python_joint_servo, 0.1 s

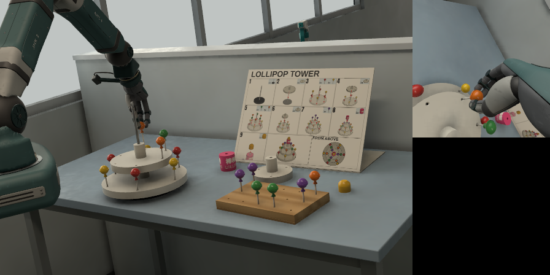R joints -47 37 94 22 -8, 460 445 177, -6 -19 -98, 59 79 -19, 17, tips 15 30 124, 22 63 125, 4 62 125. Torso joints 657. Base. Camera 30 -1349 598, 32 91 -26, 92 -36 -13
arm.servo_j([-0.821, 0.646, 1.642, 0.392, -0.136])
arm.gripper.move(0.017)
arm.move_thumb(0.015, 0.030, 0.124)
arm.move_index(0.022, 0.063, 0.125)
arm.move_middle(0.004, 0.062, 0.125)
torso.move(0.657)
base.move(0.000, 0.000, 0.000)

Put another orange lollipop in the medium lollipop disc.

arm.servo_j([-0.821, 0.654, 1.639, 0.392, -0.147])
arm.gripper.move(0.002)
arm.move_thumb(0.016, 0.038, 0.122)
arm.move_index(0.021, 0.059, 0.124)
arm.move_middle(0.005, 0.059, 0.124)
